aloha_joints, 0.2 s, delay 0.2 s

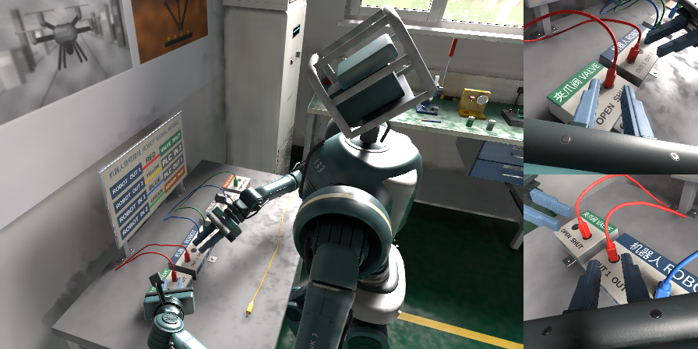R joints 27 27 -61 112 -157 36 15, 433 64 883, 51 74 -43, 83 -56 2, 26. L joints -2 52 -13 105 109 -47 111, 439 214 882, 42 -81 -40, -89 -46 0, 26. Torso joints 410. Base. Camera 74 714 1624, 22 -81 -55, -95 -29 5
[-0.029, 0.905, -0.227, 1.832, 1.896, -0.812, 1.938, 0.24, 0.476, 0.476, -1.066, 1.951, -2.746, 0.633, 0.261, 0.24, 0.410, 0.000, 0.000, 0.000]

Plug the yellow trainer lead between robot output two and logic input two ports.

[-0.131, 1.063, -0.042, 1.959, 2.012, -0.839, 2.023, 0.24, 0.544, 0.569, -1.012, 2.170, -2.665, 0.800, 0.324, 0.24, 0.410, 0.000, 0.000, 0.000]
